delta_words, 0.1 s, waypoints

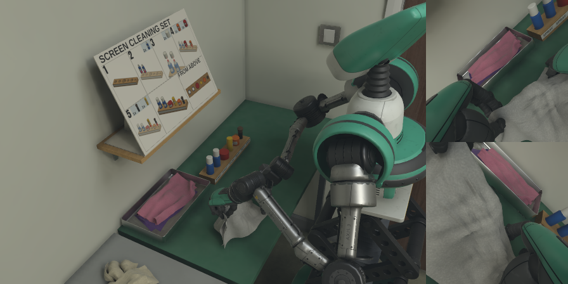R 71 1015 1034, 0 100 0, -93 0 38, 90, tips 15 -6 124, 24 97 125, 6 101 125, -10 40 66, -22 39 60. L -9 920 910, 1 100 0, 79 0 -62, 0, tips 17 -45 122, 23 -57 125, 6 -54 124, -10 -43 56, -22 -42 51. Base. Camera 1029, -3 57 82, 100 5 0

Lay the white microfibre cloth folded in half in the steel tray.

R left 1 down 2 away 1 tipaway 0 open 6t500497500i500504500m499505500r500500500l500500499 L near 1 cw 1t500488495i499510496m500506497r500500500l500500500 B500500500
